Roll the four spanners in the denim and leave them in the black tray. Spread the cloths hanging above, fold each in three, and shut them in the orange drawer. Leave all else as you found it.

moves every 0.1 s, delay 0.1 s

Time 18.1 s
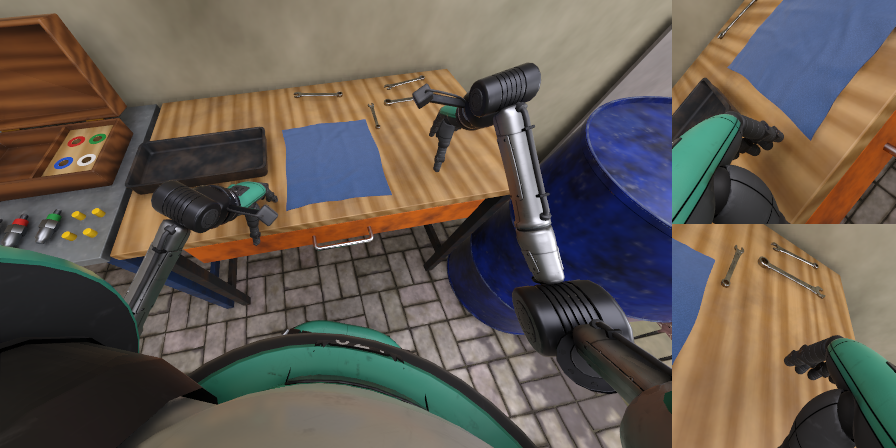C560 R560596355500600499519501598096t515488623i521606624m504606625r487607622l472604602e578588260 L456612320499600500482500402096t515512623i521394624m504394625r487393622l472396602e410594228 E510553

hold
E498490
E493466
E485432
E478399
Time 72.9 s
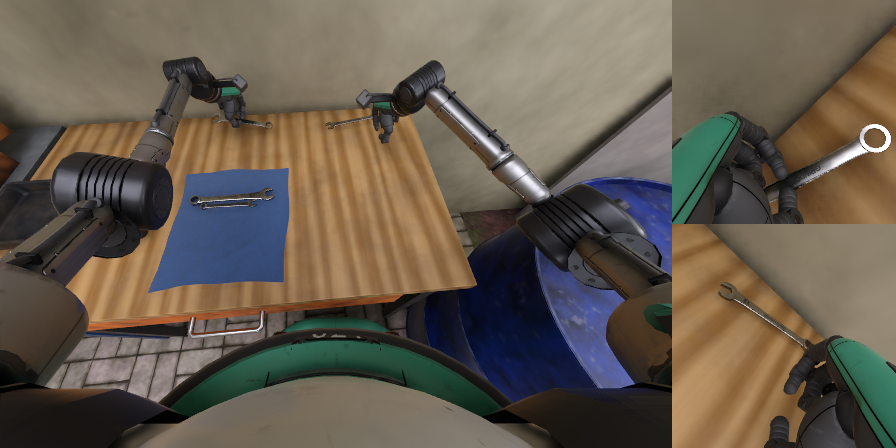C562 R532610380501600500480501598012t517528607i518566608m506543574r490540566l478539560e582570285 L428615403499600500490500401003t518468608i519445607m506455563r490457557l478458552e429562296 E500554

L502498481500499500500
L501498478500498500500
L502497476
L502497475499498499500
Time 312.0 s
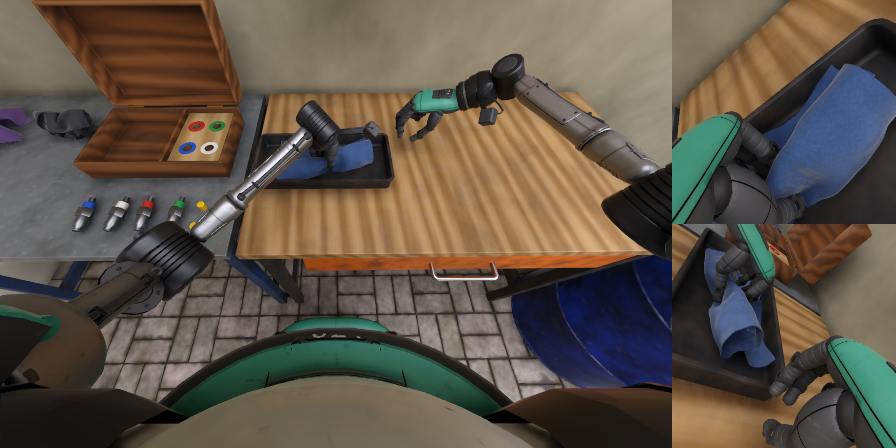C562 R548604373476597509408474531020t515529624i524564625m506565626r490540566l479539559e599555284 L497616364500600500499500400006t517470624i522448626m505451625r488450621l472450610e435584281 E500554

Li498514495
hold
Lt500477493m500508496
hold
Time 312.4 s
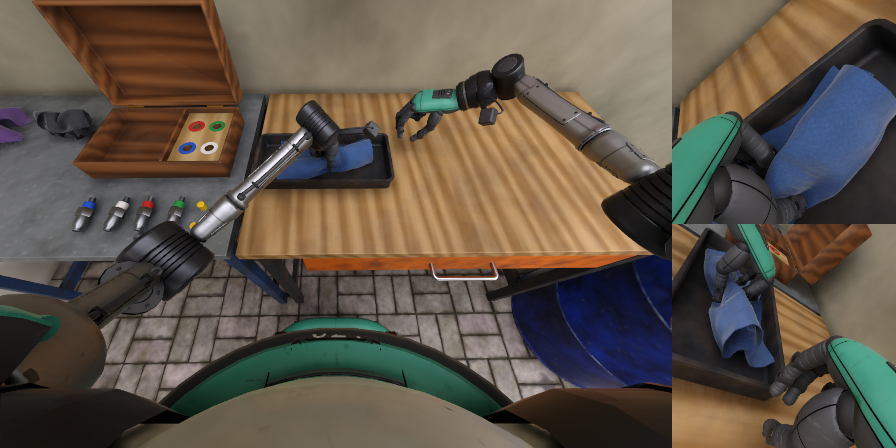C562 R548604373476597509408474531020t515529624i524564625m506565626r490540566l479539559e599555284 L497616364500600500499500400006t517471624i519449626m504451626r488450621l472450609e435584281 E500554

Li501514495
Lm501507497
hold
hold
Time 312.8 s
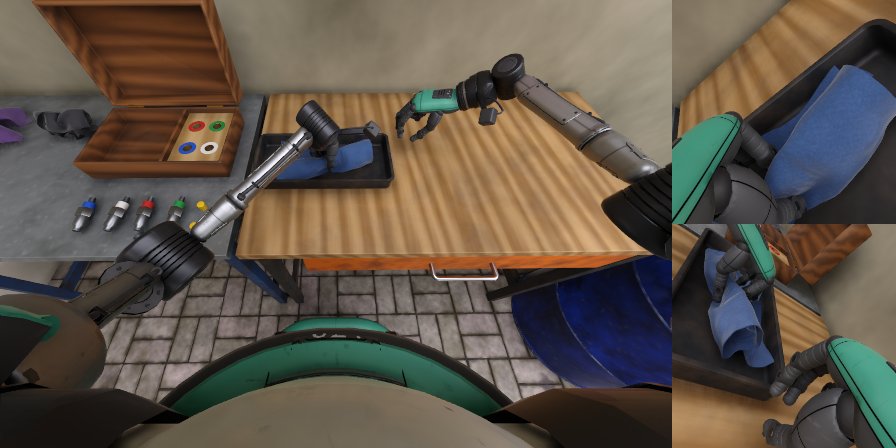C562 R548604373476597509408474531020t515529624i524564625m506565626r490540566l479539559e599555284 L497616364500600500499500400006t516471625i520449626m503451626r488451621l472451609e435584281 E500554

hold
L499501499500501500500t501472491i499516494m501508496
L499499499500502500500t502469488i499518492m502509495r500502499
L500497499500503500500t502468488m502510495
L500494499500505500500i497518492
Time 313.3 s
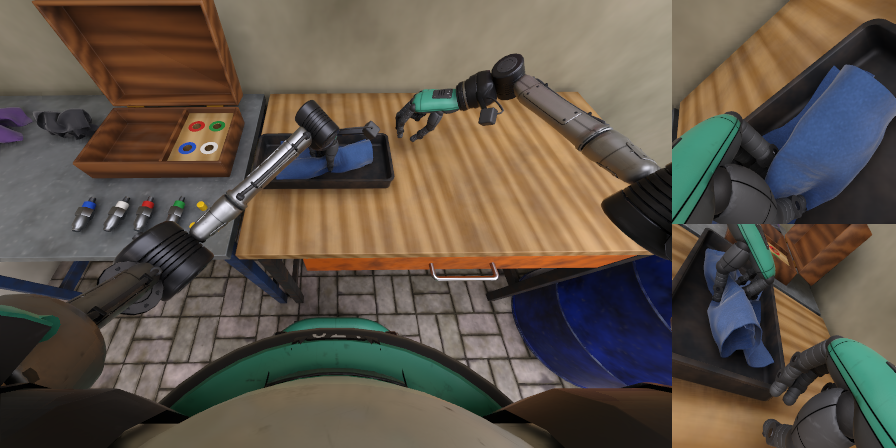C562 R548604373476597509408474531020t515529624i524564625m506565626r490540566l479539559e599555284 L496616363500600499498499400005t517471625i522450626m504452626r488451621l472451609e435584281 E500554

L500492499501505500500
L500490500501505500500
R500499499 L500490499500505500500t502467487i496518492
L500490499500505500500
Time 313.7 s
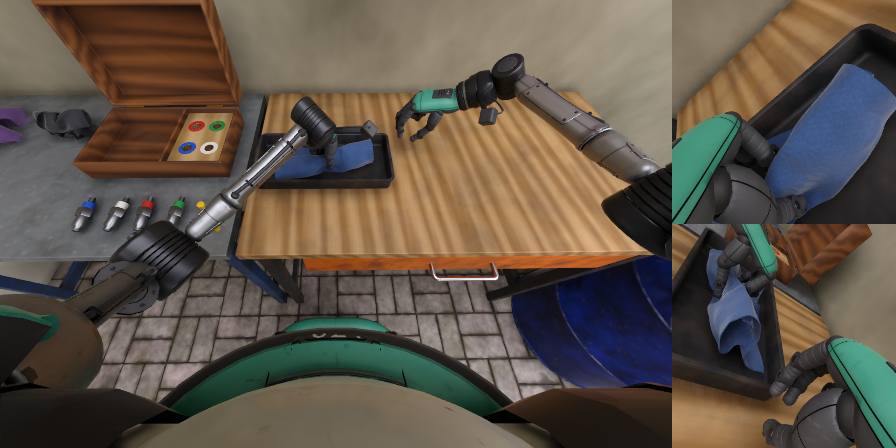C562 R548604373476597509408474531020t515529624i524564625m506565626r490540566l479539559e599555284 L496614363500600500491500400005t517471625i523450626m504452626r487451621l472450610e433584281 E500554

L500490499500505500500
L500490500500505500500
L500492499500504500500
L500495499
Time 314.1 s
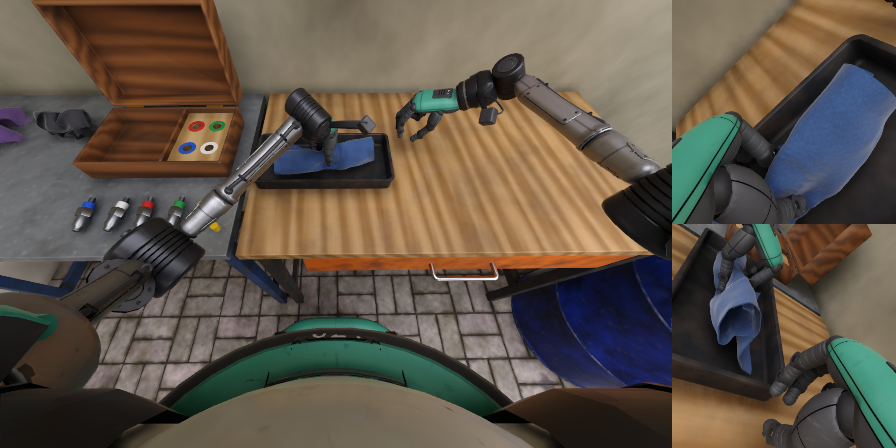C562 R548604373476597509408474531020t515529624i524564625m506565626r490540566l479539559e599555284 L496610363500600500484500401005t517471625i523450626m504452626r487451621l472450610e432583282 E500554

L500496500500501500500
L500497500
hold
hold
